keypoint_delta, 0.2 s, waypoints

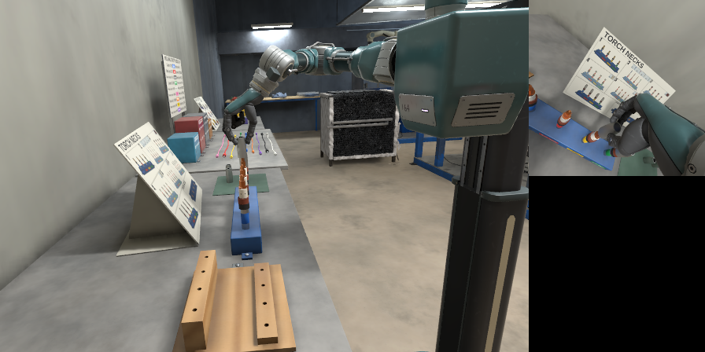R -73 154 874, -2 100 2, -100 -2 -6, 16, tips 15 29 124, 23 61 125, 6 60 125, -10 42 56, -22 42 51. Base. Camera 1180, -2 29 96, 100 5 0

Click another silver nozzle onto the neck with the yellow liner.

R500509500485500499515501501t501514496i499494498m500491496r500500500l500500500 B500500500
